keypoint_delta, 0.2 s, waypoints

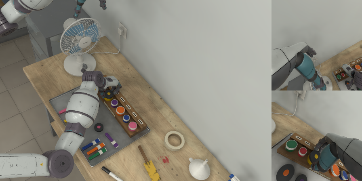R -4 1289 953, 1 100 -1, 81 0 58, 49, tips 22 22 153, 34 92 155, 9 91 154. L -115 790 1045, 0 100 0, -80 0 -60, 119, tips 21 14 152, 30 -130 154, 6 -130 154. Base. Camera 1371, 9 79 60, 99 -12 0

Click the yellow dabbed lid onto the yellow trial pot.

R499501500513501508488501490t502519497i499490498m499491498 L500500500 B500500500
